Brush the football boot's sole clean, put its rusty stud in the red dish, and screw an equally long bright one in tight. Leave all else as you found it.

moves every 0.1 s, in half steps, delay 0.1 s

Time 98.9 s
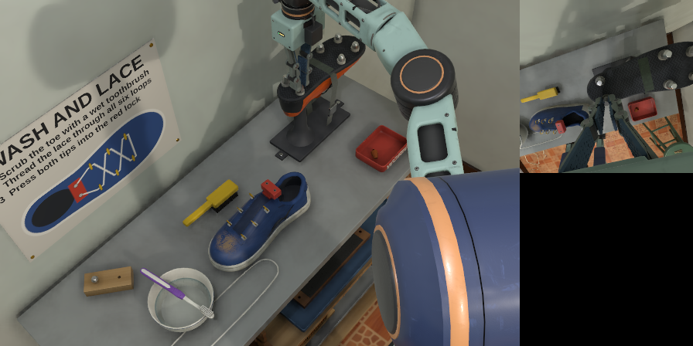C552 R509723488500600500571500570011e555660413

R498498500500514500500e467448481
R498496500502508500500
hold
R498498500500500500500
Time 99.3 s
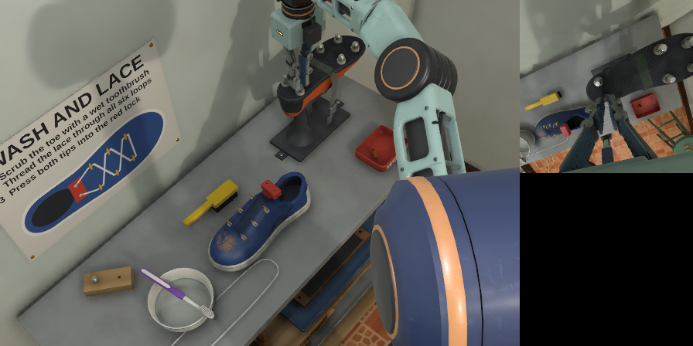C552 R509723488500600500577500564011e550650410

hold
hold
R498500500500500500515
hold
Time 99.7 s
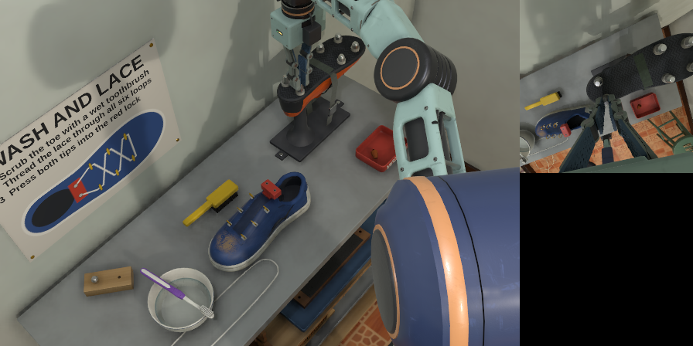C552 R509723488500600500577500564010e550650410

hold
hold
hold
hold
R502502500500474500500
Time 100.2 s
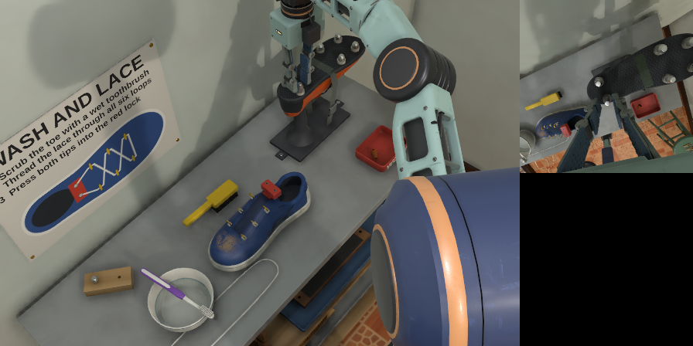C552 R509723488500600500577500564025e550650410

R502504500500428500500
R502506498500398500500
R502504498500392500500
R502502500500386500500e510514504
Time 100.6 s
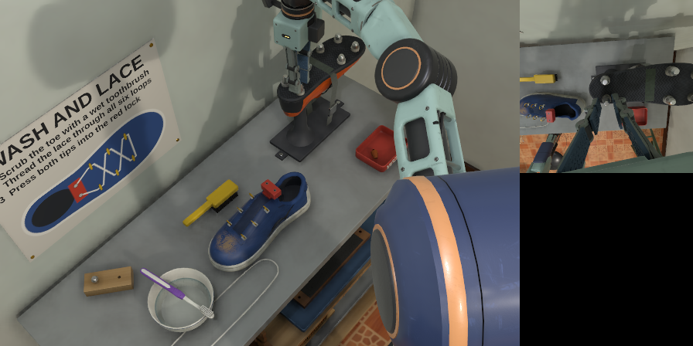C552 R509724488500600500541500591025e551651410

R500502500500386500500
R500504500500388500500
R500502500500390500500
R500502500500388500500e508516506
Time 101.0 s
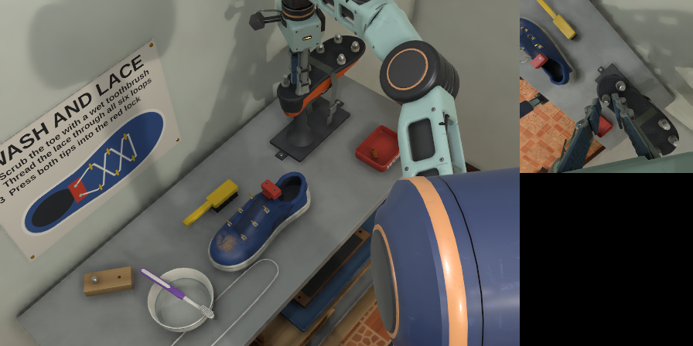C552 R510724488500600500458500591025e552653411

R500502500500388500500
R502502500500388500500
R500500500500388500500
R500502500500388500500e504512504
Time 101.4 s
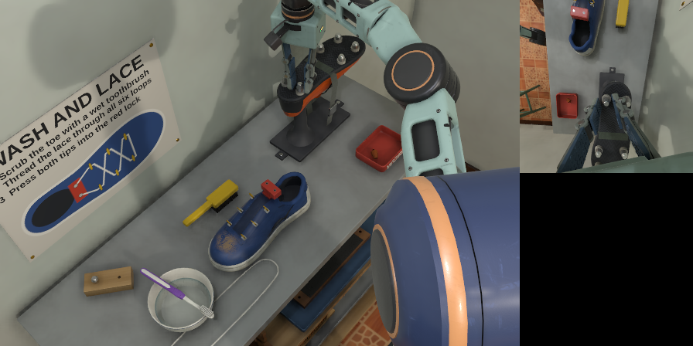C552 R510725488500600500404500528025e554655412

R500502500500388500500
R500502500500388500500
R500500500500388500500
R500502500500390500500e506512504
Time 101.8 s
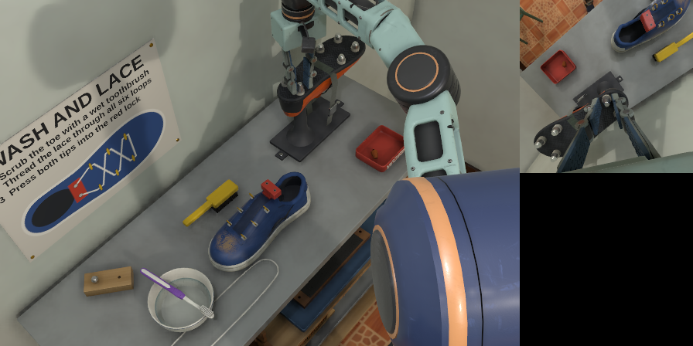C552 R510725488500600500416500445025e555657412

R500502500500390500500
R500502500500386500500
R500502500500388500500
R500502500500388500500e506512502
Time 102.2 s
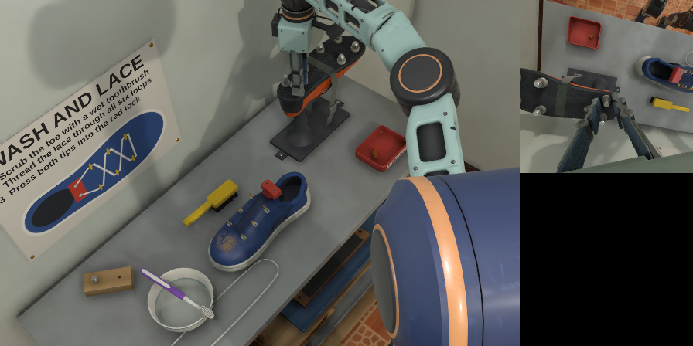C552 R509725488500600500485500401025e555659413

R500502502500390500500
R502502502500388500500
R500502500500386500500e506508500
R500502498500388502500
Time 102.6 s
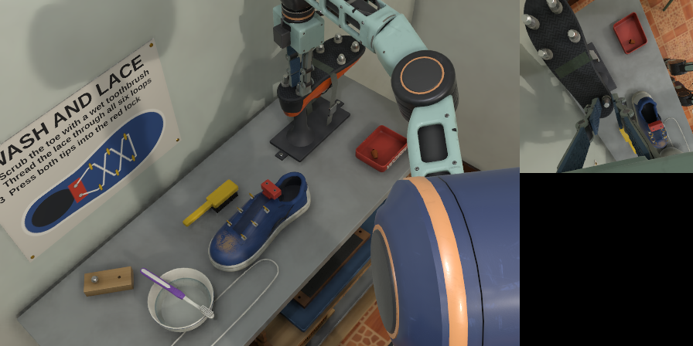C552 R510726488500600500565500424025e556660413

R500502500500386502500
R500500500502414500475
R498500500502458500500
R500500500500490500500
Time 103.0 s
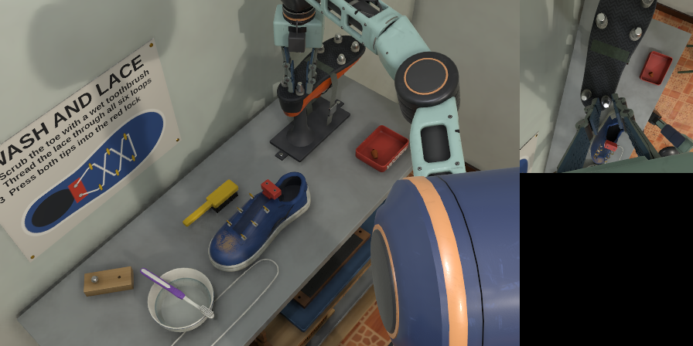C552 R510726488500600500600500492025e557661414

hold
hold
hold
R500500500500526500500e500506502
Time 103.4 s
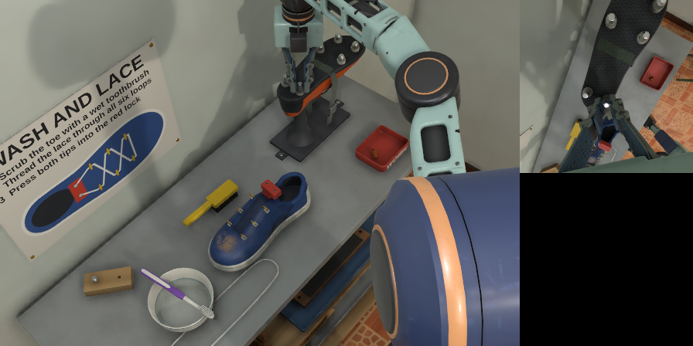C552 R509726488500600500600500496015e557661414

R500500500500572500500
R500500500500602500500
R500500500500610500500e496496502
R500500500498610500500
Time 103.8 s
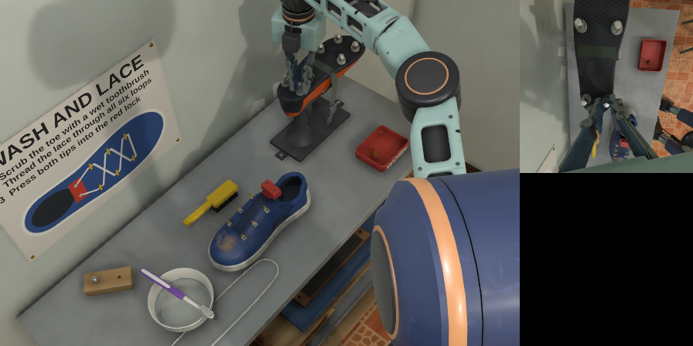C552 R510726488500600501588501452014e557661413

R500500500498612500500
R500500500500612498500
R500500500500614498500e496496498
R500500500500614500500
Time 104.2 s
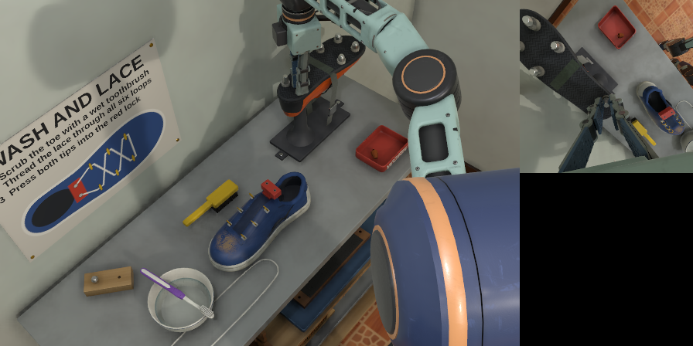C552 R510726488500600500523500403014e556659413

R500500500500614500500
R500500500498614500500
R500500500498612500500e496500498
R500500500500614500500
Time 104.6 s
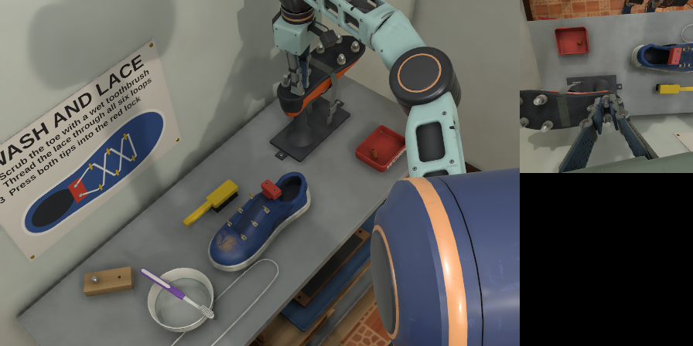C552 R510726488500600500441500419014e555658413

R500500500500614500500
R500500500500612500500
R500500500500612500500e498494498
R500500500500610500500
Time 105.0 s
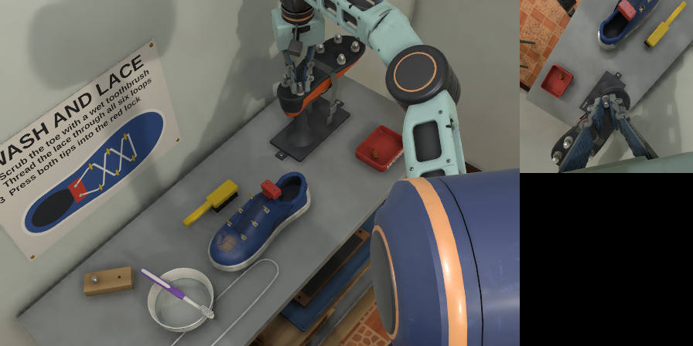C552 R510726488500600500400500493014e554656412

R500500500500610500500
R500500500500614500500e496494498
R500500500500614500500
R500500500500610500500
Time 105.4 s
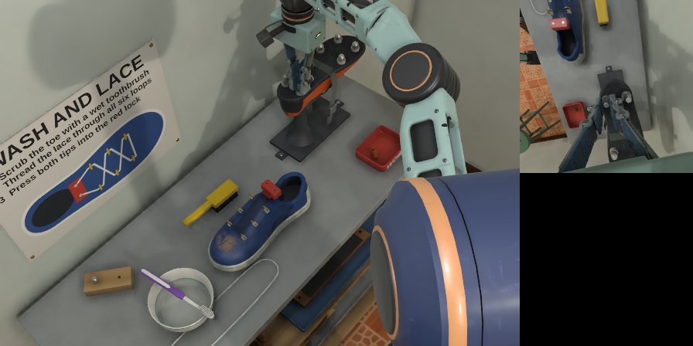C552 R510726488500600500429500570014e553655412

R500500500500612500500
R500500500500612500500e496492498
R500500500500614500500
R500498500500612500500
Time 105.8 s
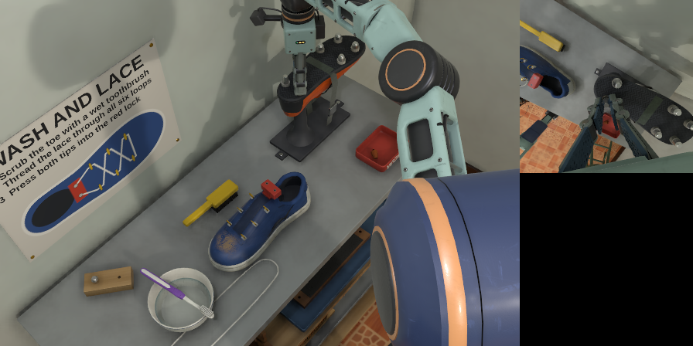C552 R510726488500600500505500600014e552653411

R500498500500612500500e494494498
R500498500500586500500
R500498500500542502500
hold
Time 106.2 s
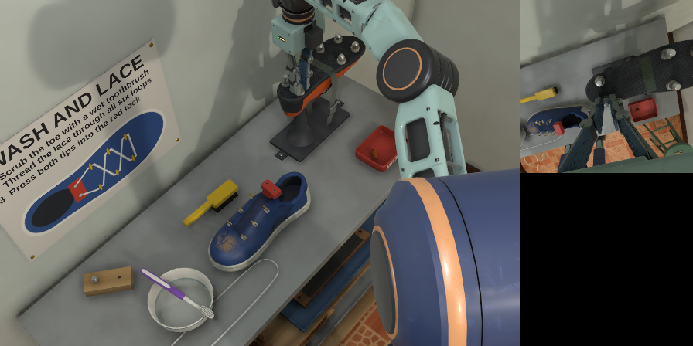C552 R510726488500600500574500567014e551651410

hold
hold
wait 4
R500496500498500500510
hold
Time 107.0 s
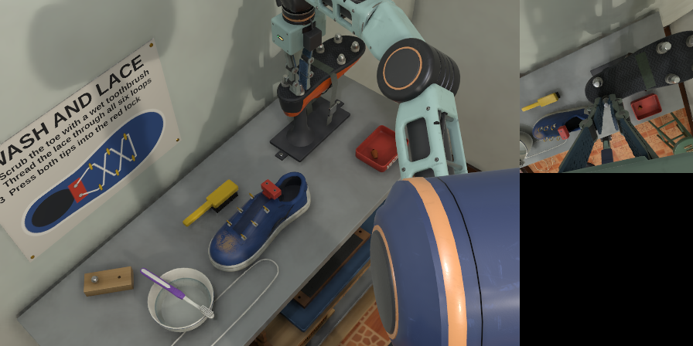C552 R510726488500600500577500564014e551650410

R500500500500500500500
hold
R500500500500476500500
R500500500500430500500
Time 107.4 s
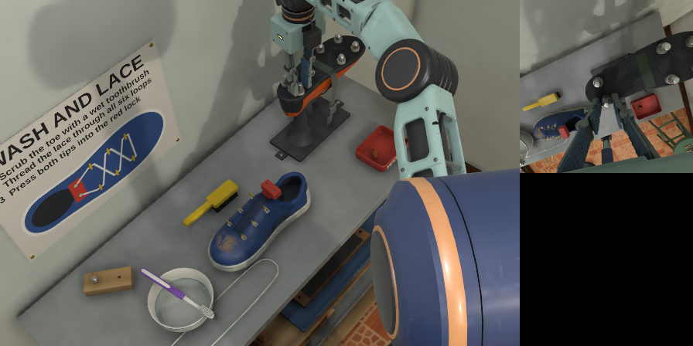C552 R510726488500600500577500564025e551651410

R500502500500400500500
R500502500500390500500e510512504
R502500500500388500500
R502500500500388500500
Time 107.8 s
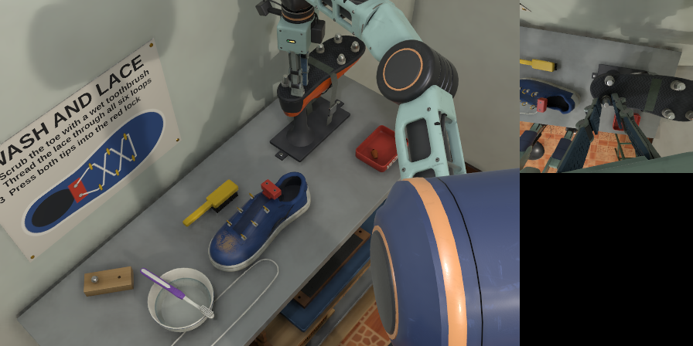C552 R509726488500600500520500598025e552652411

R500500500500390500500
R498500500500390500500e506514506
R500500500500388500500
R502502500500390500500
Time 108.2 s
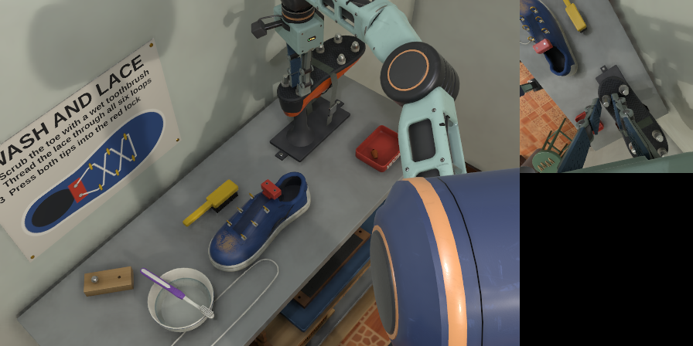C552 R509726488500600500440500580025e553654412

R500500500500388500500
R500500500500388500500e504512504
R500502500500390500500
R500502500500388500500
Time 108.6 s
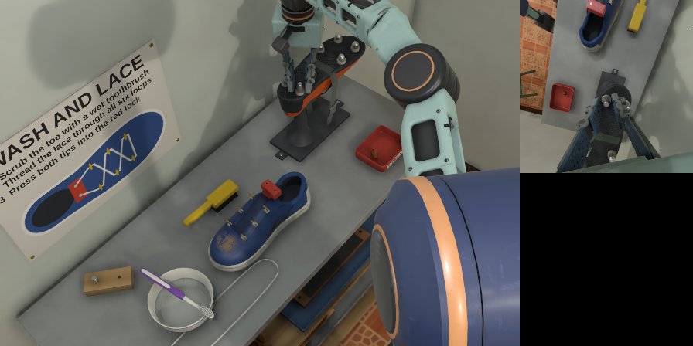C552 R510726488500600500400500508025e554656412

R498498500500388500500e504510502
R500500498500390500500
R502502500500386500500
R500500500500388500500
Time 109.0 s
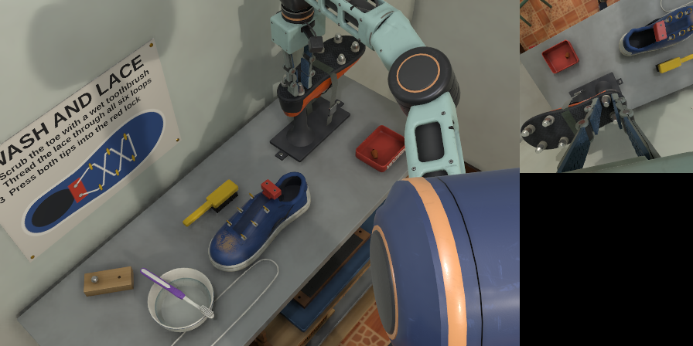C552 R510726488500600500429500430025e555658413

R500500500500388500500e504512504
R500500500500390500500
R500500500500388500500
R500500500500390500500
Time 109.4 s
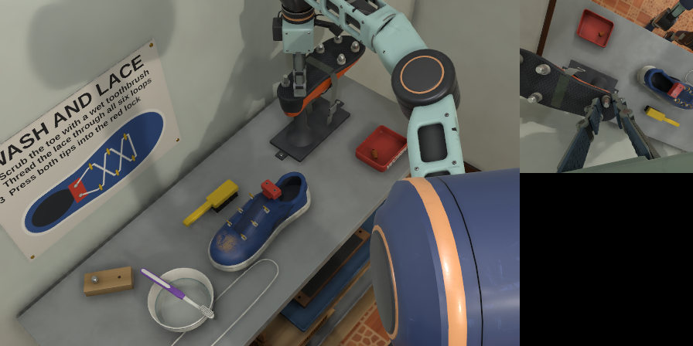C552 R510726488500600500507500400025e556660413

R500500500500388500500e506510500
R500500500500388502500
R500502500500388500500
R500500500502388500500e504508504
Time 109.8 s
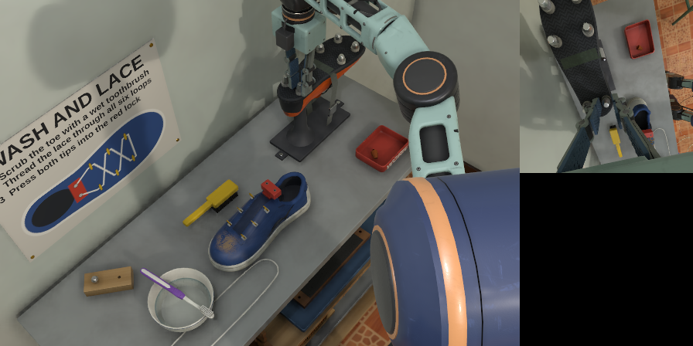C552 R510726488500600500579500439025e557661414

R500500500502416500476
R500500500500460500500
hold
hold
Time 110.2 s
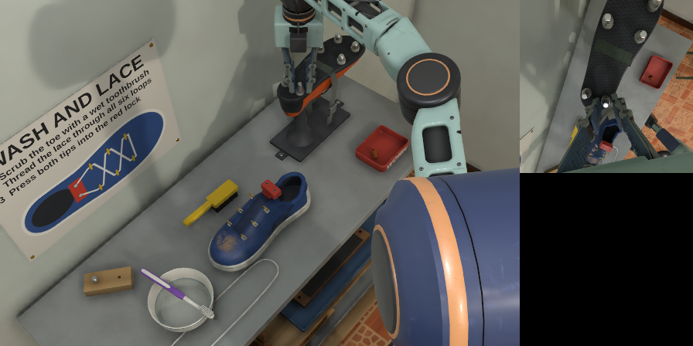C552 R510726488500600500600500494019e557662414

hold
hold
R500500500500526500500
R500500500500570500500
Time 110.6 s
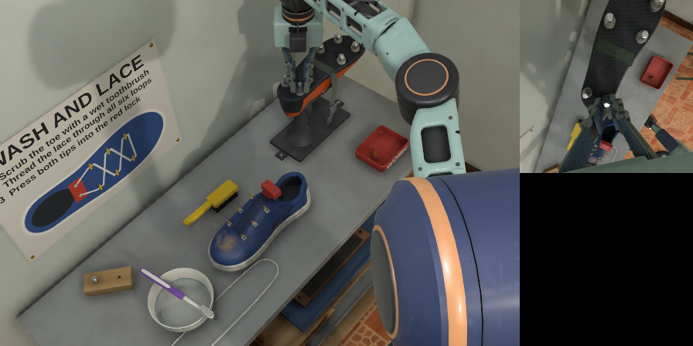C552 R509726488500600500600500495014e557662414

R500500500500600500500
R500500500500610500500e500498500
R500500500500610500500
R500500500500612500500
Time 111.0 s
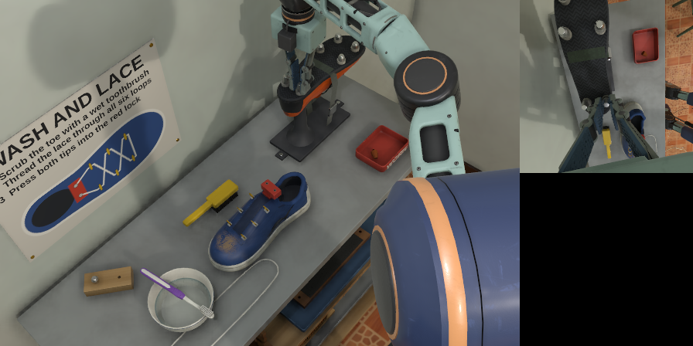C552 R509726488500600501575500434014e557661413

R500500500500614500500
R500500500500612500500e498498500
R500500500498612500500
R500500500498612500500
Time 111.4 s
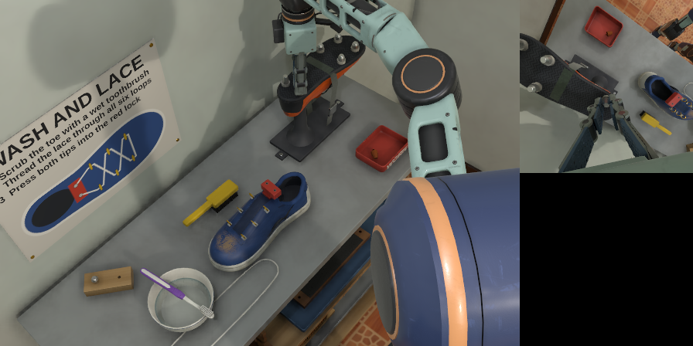C552 R509726488500600501500501400014e556659413

R500500500500614500500
R500500500500612500500e496494500
R500500500498612500500
R500500500498610500500
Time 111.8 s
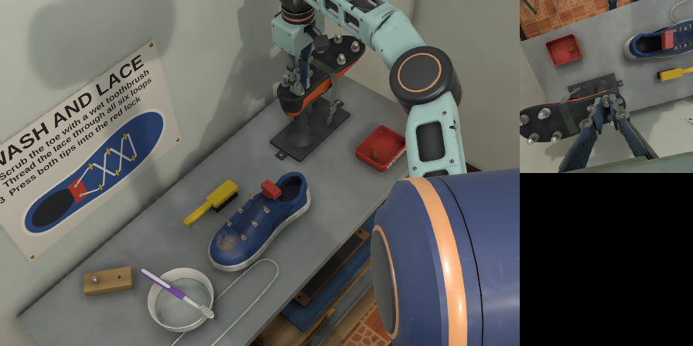C552 R509726488500600500424500435014e555658413

R500500500500610500500e496494498
R500500500500610500500
R500500500500612500500
R500500500500614500500e498494500
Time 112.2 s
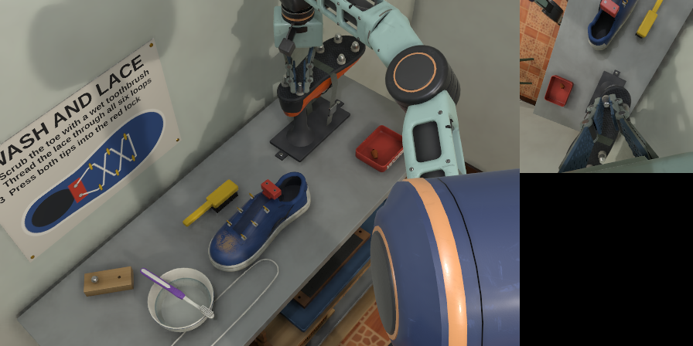C552 R510726488500600500401500513014e554656412

R500500500500612500500
R500500500500610500500
R500500500500610500500
R500500500500614500500e496494498
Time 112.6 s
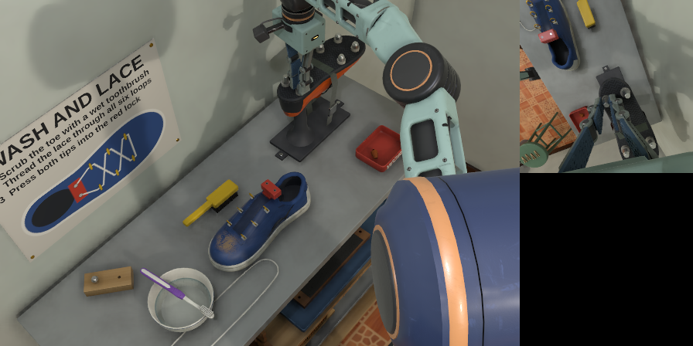C552 R510726488500600500445500583014e553654411

R500500500500612500500
R500500500500610500500
R500500500500610500500
R500498500500610500500e494492500
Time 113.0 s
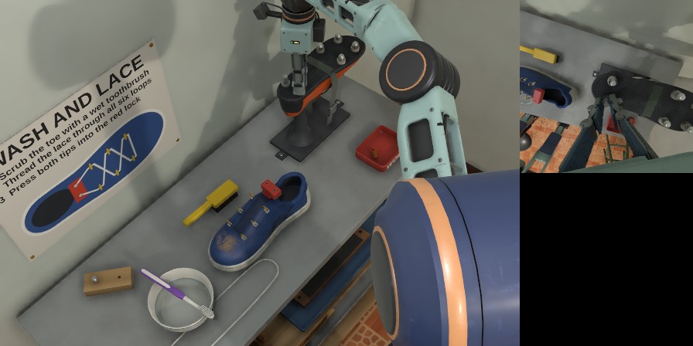C552 R510726488500600500527500596014e552652411

R500498502500586500500
R500498502500540500500
hold
hold
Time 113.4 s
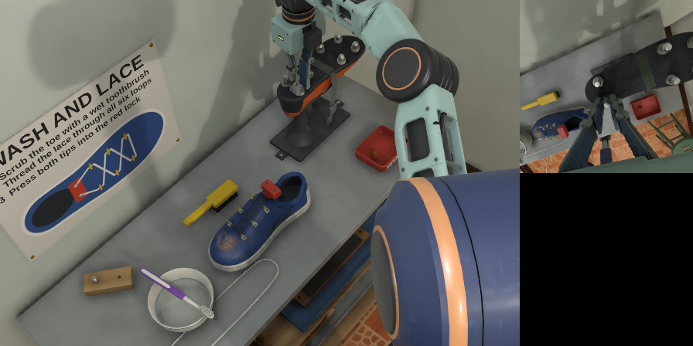C552 R510726488500600500577500564014e551651410

R500498500500500500511
hold
R500500500
hold
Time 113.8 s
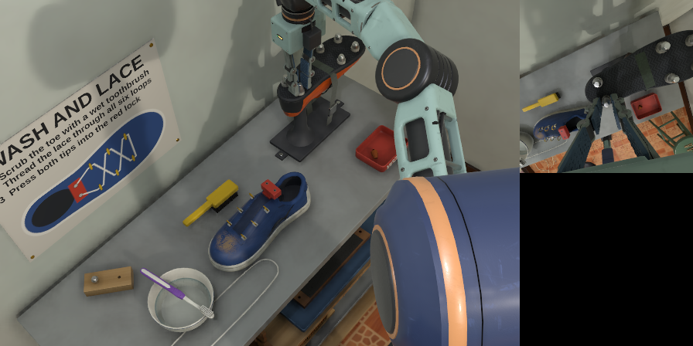C552 R510726488500600500577500563026e551651410

R500500500500492500500
R500500500500452500500
R500500500500410500500
R500500500500390500500e510512506
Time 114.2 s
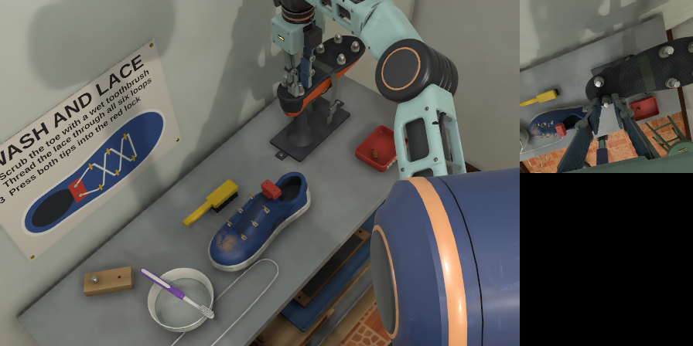C552 R510726488500600500567500574025e551651410

R500500500500386500500
R502502500500386500500
R500500500500390500500
R500500500500388502500e508512504
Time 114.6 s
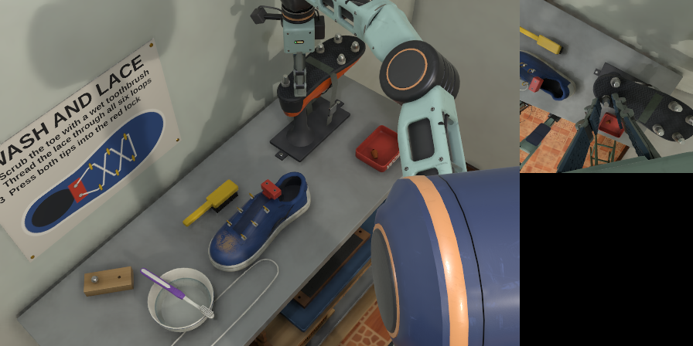C552 R510726488500600500489500599025e552653411

R500502500500388500500
R500502500500388500500
R498500500500386500500e504512504
R502500500500390500500
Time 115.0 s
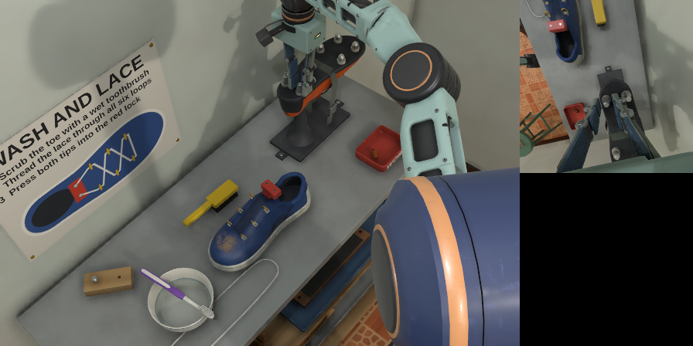C552 R509726488500600500417500556025e553655412

R502500500500388500500
R500500500500390500500e504510502
R498500500500390500500
R500500500500390500500
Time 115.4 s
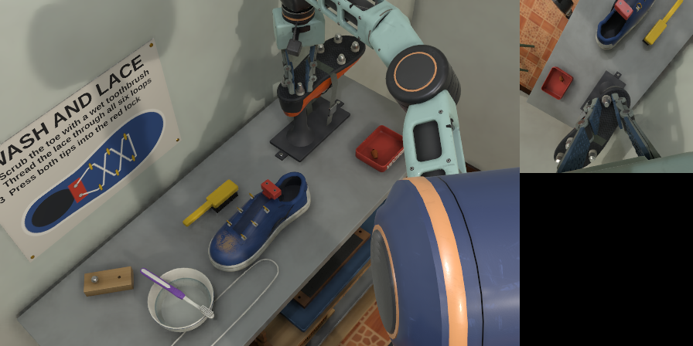C552 R510726488500600500403500475025e554657412

R500500500500388500500e506512502
R500502500500388500500
R500502500500388500500
R500498500500388500500
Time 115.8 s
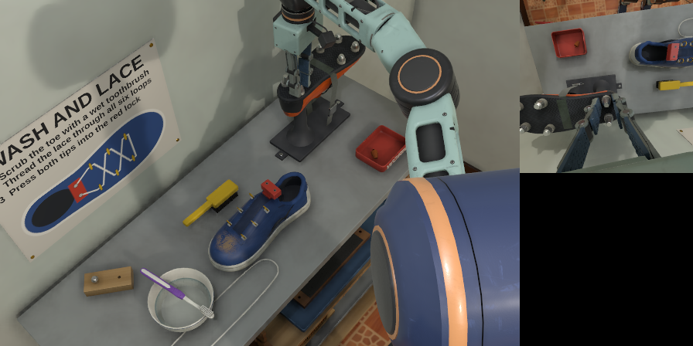C552 R510726488500600500454500411025e555659413

R500500500500388500500e506508500
R500502500502388500500
R500502500500390500500
R500498500500388500500e504510500
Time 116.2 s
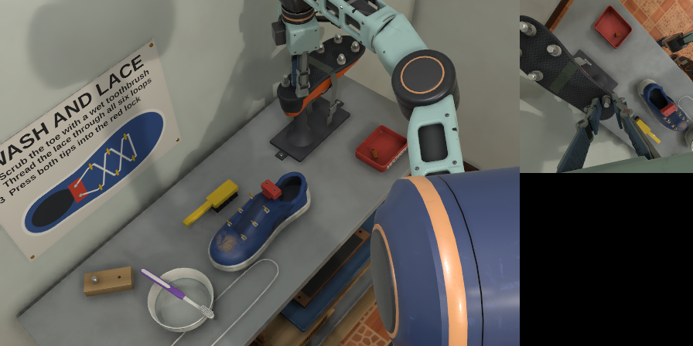C552 R510726488500600500537500407025e556660413

R498500500500386502500
R502500500500388500500
R500500500500398500475e502508500
R498500500500436500500
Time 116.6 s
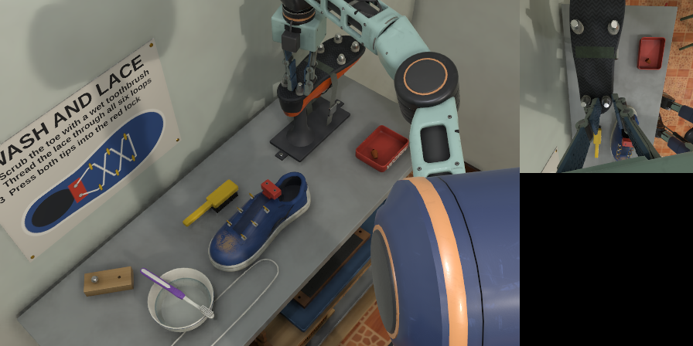C552 R510726488500600500594500467025e557662414

hold
hold
hold
R500500500500500500500
